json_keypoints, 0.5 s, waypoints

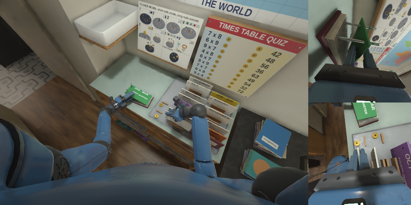R 460 -53 117, 30 57 -77, 88 -47 0, 8. L 608 204 76, 72 -70 1, -1 0 100, 26. Base. Camera 98 6 821, 52 4 -85, 8 -100 0
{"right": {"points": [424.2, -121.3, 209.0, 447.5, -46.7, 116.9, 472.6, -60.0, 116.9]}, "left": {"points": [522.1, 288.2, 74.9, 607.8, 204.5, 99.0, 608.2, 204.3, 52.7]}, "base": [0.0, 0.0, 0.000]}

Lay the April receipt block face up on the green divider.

{"right": {"points": [427.2, -121.6, 281.8, 453.0, -47.5, 190.5, 470.9, -57.0, 190.2]}, "left": {"points": [520.1, 286.3, 54.7, 605.9, 202.6, 78.8, 606.3, 202.4, 32.5]}, "base": [0.2, 0.0, 0.000]}
